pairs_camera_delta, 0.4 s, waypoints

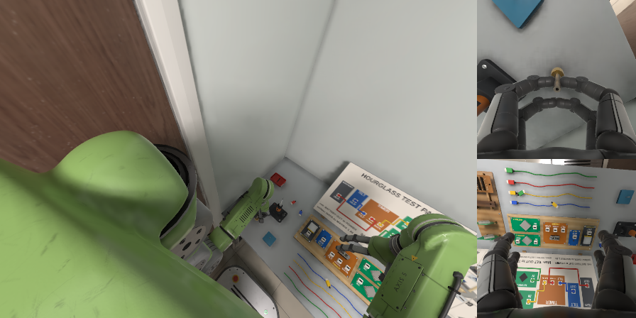R 397 318 513, 0 64 77, -75 -51 43, 126, tips 18 -74 147, 18 74 147, -18 74 147, -18 -74 147. L 94 278 838, 0 64 77, -100 1 0, 4, tips 19 11 130, 18 -9 130, -18 -5 129, -18 6 129. Base. Camera 833, 0 -64 -77

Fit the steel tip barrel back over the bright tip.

R: position x=+0 y=+0 z=+0 index index_x=+0 index_y=+0 index_z=+0 middle middle_x=+0 middle_y=+0 middle_z=+0 ring ring_x=+0 ring_y=+0 ring_z=+0 | L: position x=+33 y=-104 z=-107 rotation rx=+0.0 ry=-3.0 rz=-3.2 grip=-4 thumb thumb_x=+0 thumb_y=-8 thumb_z=-4 index index_x=+0 index_y=+12 index_z=-7 middle middle_x=+0 middle_y=+10 middle_z=-6 ring ring_x=+0 ring_y=-9 ring_z=-6 | base forward=+0 left=+0 turn_left=+0.0
